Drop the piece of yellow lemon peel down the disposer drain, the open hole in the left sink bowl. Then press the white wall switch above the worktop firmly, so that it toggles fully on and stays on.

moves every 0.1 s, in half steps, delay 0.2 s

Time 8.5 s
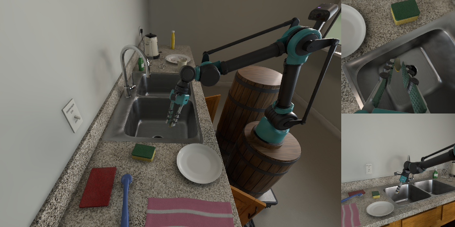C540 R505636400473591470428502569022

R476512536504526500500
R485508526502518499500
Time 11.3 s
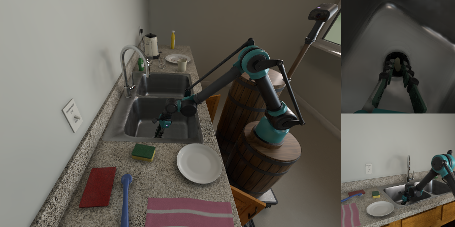C540 R487694423468594488466500594022

R500498500500500500519
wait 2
R503496501
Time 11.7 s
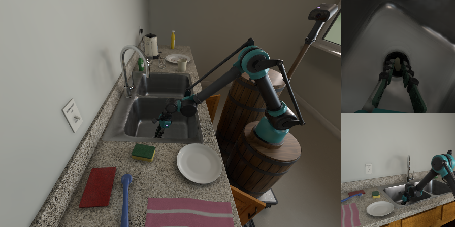C540 R487694423468594488466500594022

hold
hold
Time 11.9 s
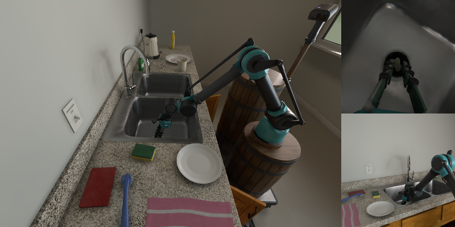C540 R487694423468594488466500594025

hold
hold
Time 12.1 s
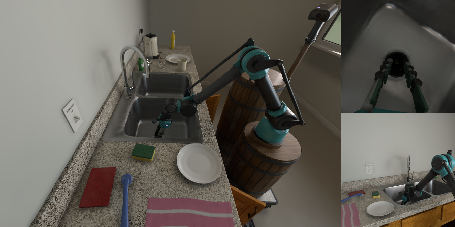C540 R487694423468594488466500594041

hold
hold
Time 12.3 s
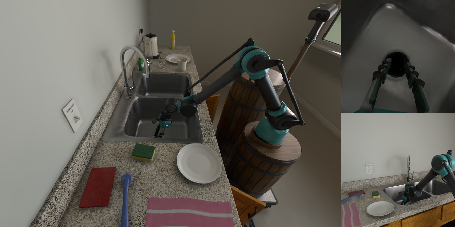C540 R487694423468594488466500594041

hold
hold
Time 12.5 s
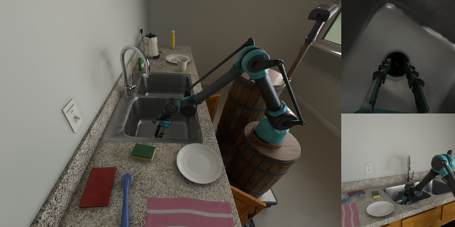C540 R487694423468594488466500594041

R501468497499500507460
R501434493496500514500
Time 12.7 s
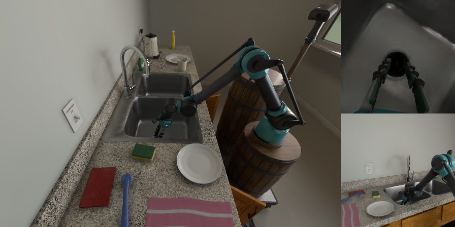C540 R487694423468594488466500594041

R501408488493498517500
R500396487491498521500
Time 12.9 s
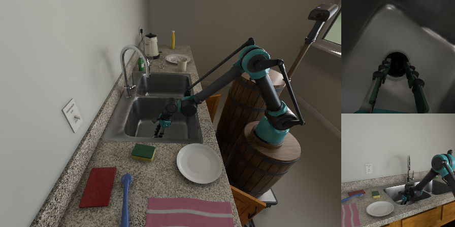C540 R487691422466593488466500594041

R499390485490498524500
R497388481490500524500
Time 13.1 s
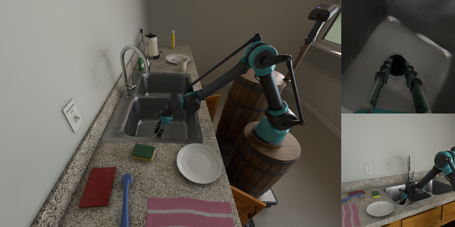C540 R487682421461591486466500594028

R492390477492500523500
R488392470493498524500
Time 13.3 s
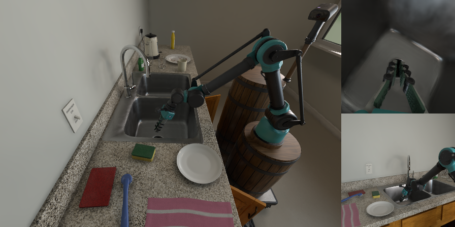C540 R487667419452586482465501594000

R482396462491498525500
R477400453490498524500
